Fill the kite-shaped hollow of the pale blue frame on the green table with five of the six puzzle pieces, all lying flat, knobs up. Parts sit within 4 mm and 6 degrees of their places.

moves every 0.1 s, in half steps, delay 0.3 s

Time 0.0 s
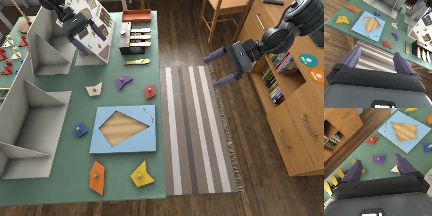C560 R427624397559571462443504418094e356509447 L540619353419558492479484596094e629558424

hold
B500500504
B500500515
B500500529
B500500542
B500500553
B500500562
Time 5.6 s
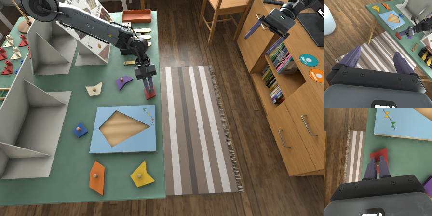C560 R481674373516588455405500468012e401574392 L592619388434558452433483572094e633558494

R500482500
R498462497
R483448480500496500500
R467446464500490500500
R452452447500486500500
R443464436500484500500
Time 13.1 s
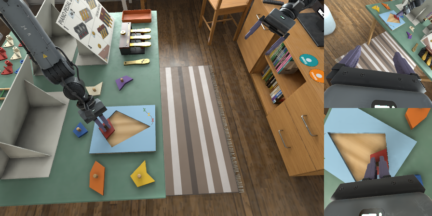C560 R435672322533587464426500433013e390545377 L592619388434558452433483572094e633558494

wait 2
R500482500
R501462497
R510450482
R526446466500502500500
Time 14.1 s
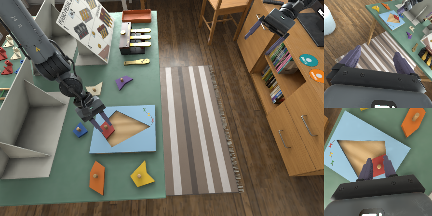C560 R438662319533587463426500433032e388537375 L592619388434558452433483572094e633558494

R558498426497504499500
R558504426
R558508426499502498500
R558512426499502498500
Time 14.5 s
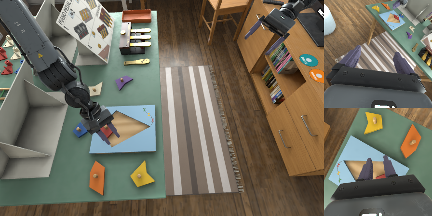C560 R451657301533586461424500435032e396547371 L592619388434558452433483572094e633558494

R551516433497504499500
R545518443
R533520457
R520520472
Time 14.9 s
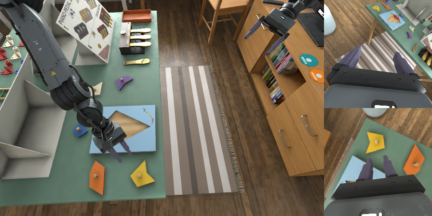C560 R463659286533585460423500436032e406556367 L592619388434558451433484572094e633558494

R509512488
R502504496
hold
R500500500499500498500
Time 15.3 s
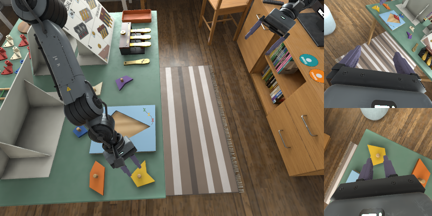C560 R470664277533585459422500437032e420563362 L592619388434558451433484572094e633558494

hold
hold
R505516492
R511534484
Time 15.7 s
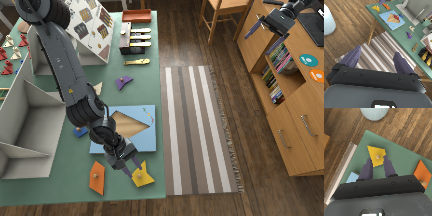C560 R471664276533585459422500437032e421563362 L592619388434558452433483572094e633558494

R518538483
R516534484500502500468
R509524488
R505514492
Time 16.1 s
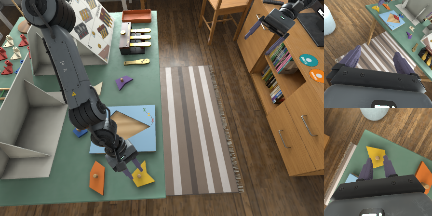C560 R472669274534585459422500437032e429567360 L592619388434558452433484572094e633558494

R501506495
hold
hold
hold
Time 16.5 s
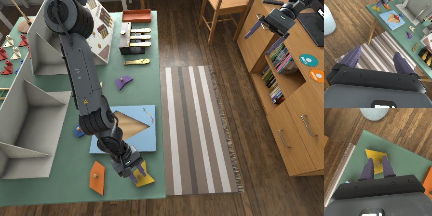C560 R474673272533585459422500438020e436568359 L592619388434558452433484572094e633558494

R499482503
R499464505500502500500
R487450517500510500500
R479448536500520500500
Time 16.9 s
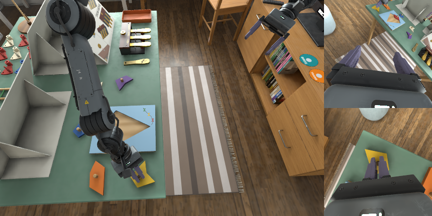C560 R475673272533585459422500438011e437569359 L592619388434558452433483572094e633558494

R474458550500530500500
R474470555500534500500
R475478556502534499500
R473484556502534499500
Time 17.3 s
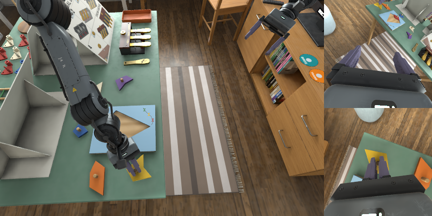C560 R471662277528585455415499447012e421564362 L592619388434558452433483572094e633558494

R471490557500534500500
R472492559500534500500
R472494559500534500500
R471496557500534500500
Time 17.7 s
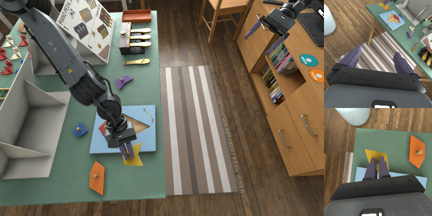C560 R464658291513585449403500475012e405559370 L592619388434558452433483572094e633558494

R471498557500534500500
R469500558500536500500
R470500560501536502500
R470502560501534502500
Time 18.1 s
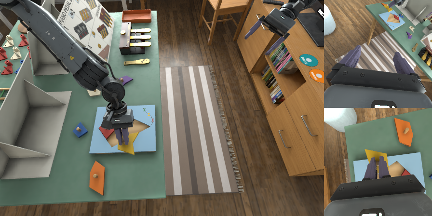C560 R459656303502585447400500497012e400557373 L592619388434558452433483572094e633558494

R470504560500534500500
R470506560500534500500
R471508561501534502500
R473512560500534500500
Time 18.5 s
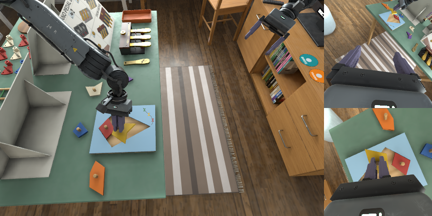C560 R451657317486585449404500527012e396556377 L592619388434558452433483572094e633558494

R474516555500532500500
R478520546501526502500
R487522529501518502500
R493524516500510500500
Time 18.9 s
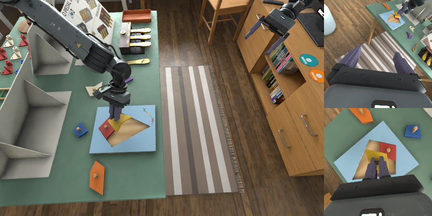C560 R445659330473585454414501551012e394559382 L592619388434558452433483572094e633558494

R497516507
hold
hold
hold
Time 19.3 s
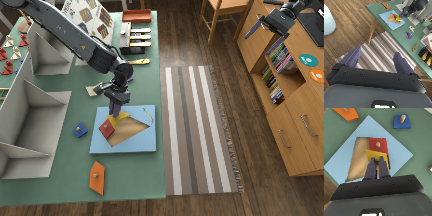C560 R443663335469585457419500558012e395562385 L592619388434558452433483572094e633558494

R502518499
R503536501502500499500
R504536502
R501524502
R497514502
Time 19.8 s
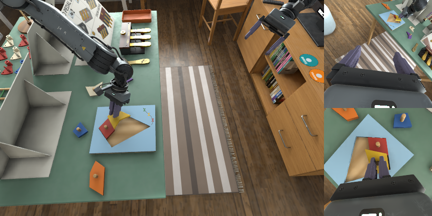C560 R443666335469585457419500558012e397564384 L592619388434558452433483572094e633558494

R493508504
R492504507
R492504507
R494504506
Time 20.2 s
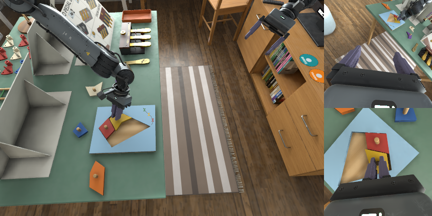C560 R443671335469585457419500558012e398565384 L592619388434558452433483572094e633558494

hold
hold
R496504505
R495504508
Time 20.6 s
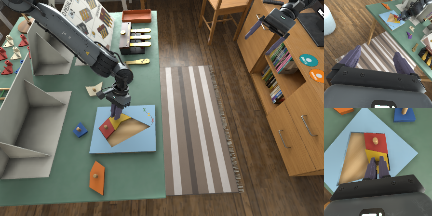C560 R442671336470585457419500558012e397564384 L592619388434558451433484572094e633558494

R493506509503502501500
R493506509
hold
hold
R495506508501500502520
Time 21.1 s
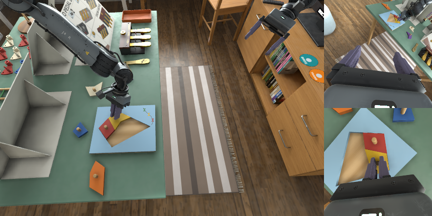C560 R442671336469585457419500559012e397564384 L592619388434558451433484572094e633558494

hold
hold
hold
hold
hold
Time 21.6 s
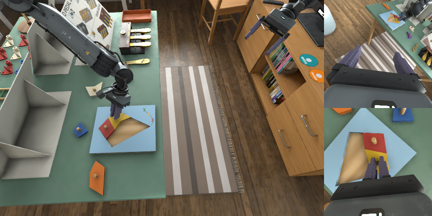C560 R441671336469585457419500559014e397564384 L592619388434558451433484572094e633558494

hold
hold
R500480500
R496460498
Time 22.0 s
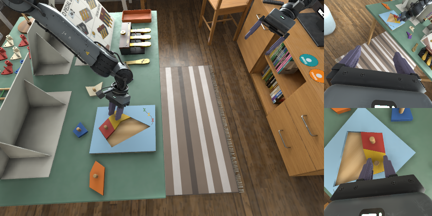C560 R441672337468585458419499559032e397565384 L592619388434558452433484572094e633558494

R478446494500498500500
R457442491500494500500
R431456483500492500500
R412476478502490499500
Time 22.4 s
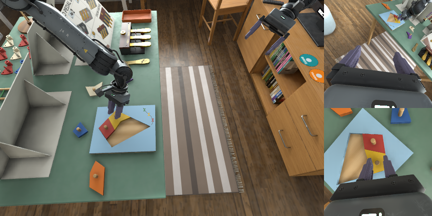C560 R440666337469585458419499559032e393560384 L592619388434558452433484572094e633558494

R405494477502488499500
R407506476500488500500
R416514476500490500500
R428520477499492498500
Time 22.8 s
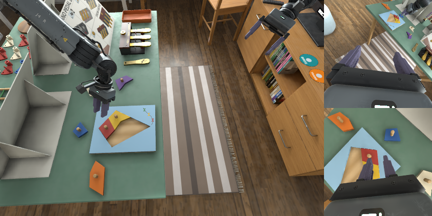C560 R427658334471585456416499554032e388546381 L592619388434558452433483572094e633558494

R448522480499494498500
R466522485
R484514493
hold
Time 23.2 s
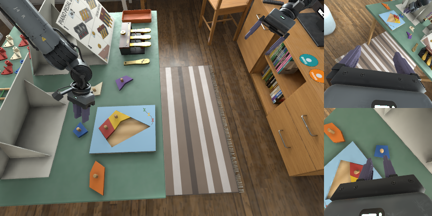C560 R408661328475585454412500547032e385536379 L592619388434558451433483572094e633558494

hold
R497516490
R493532481
R492536479
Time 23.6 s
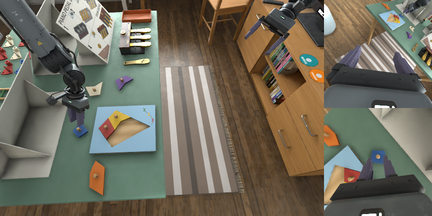C560 R404664326476585454411500546032e385537380 L592619388434558452433483572094e633558494

R492532482500498500468
R492524486
R495516491
hold
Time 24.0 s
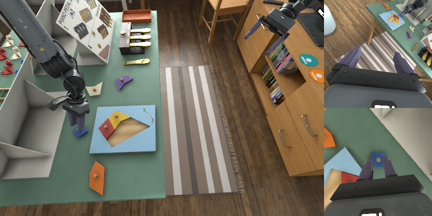C560 R402670323476585454411500546032e386544382 L592619388434558452433483572094e633558494

hold
R500502500
hold
hold
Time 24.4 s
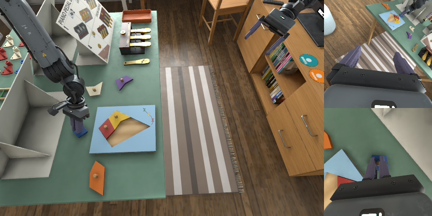C560 R401673321476585454411500545012e388548383 L592619388434558452433483572094e633558494

R500484500
R503466498500502500500
R518450492
R539446488500504500500
R561456485500508500500
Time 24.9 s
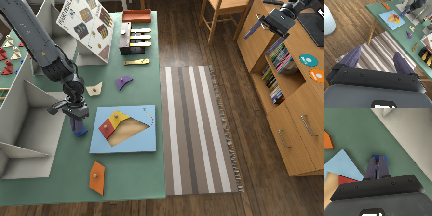C560 R401671321476585454411500545012e387546382 L592619388434558452433483572094e633558494

R577468480500510500500
R585480479500510500500
R587488478500510500500
R587494478501510502500
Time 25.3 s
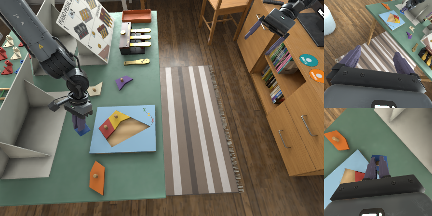C560 R414660317474585455413500550012e388542379 L592619388434558452433483572094e633558494

R586500477501510502500
R578510479500508500500
R564518483500508500500
R539524491
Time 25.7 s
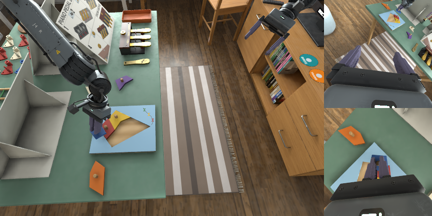C560 R433658313470585457418500557012e396557378 L592619388434558452433483572094e633558494

R517524497
R503514498
R499504498499500498500
R500500500
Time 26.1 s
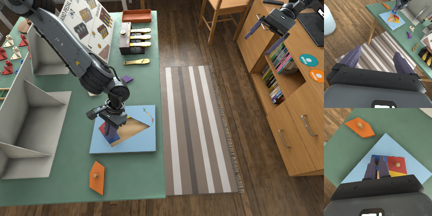C560 R443662310468585459420499560012e403566378 L592619388434558452433484572094e633558494

hold
R500502500
R495518499
R493534500500498500500
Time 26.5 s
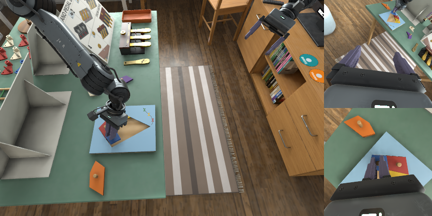C560 R443664310469585458420500560012e404566378 L592619388434558452433483572094e633558494

R496534500
R500524500
R500516500
R498518504
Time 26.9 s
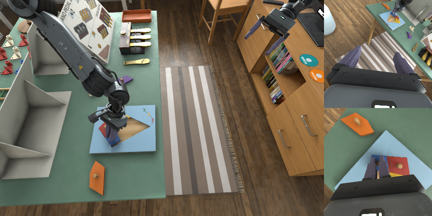C560 R442669310469585458419500559012e405567378 L592619388434558452433483572094e633558494

R492516507
R496504500
hold
hold
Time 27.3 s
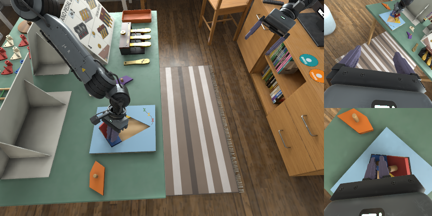C560 R442671310469585458419500559012e406569377 L592619388434558452433483572094e633558494

R496502500500502500500
hold
hold
R496504498
R496506498
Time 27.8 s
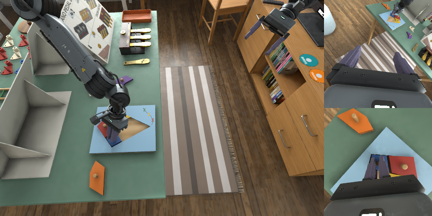C560 R442671310469585458420500559012e406569378 L592619388434558452433484572094e633558494

R495506496
hold
hold
R495506496498500501520
hold
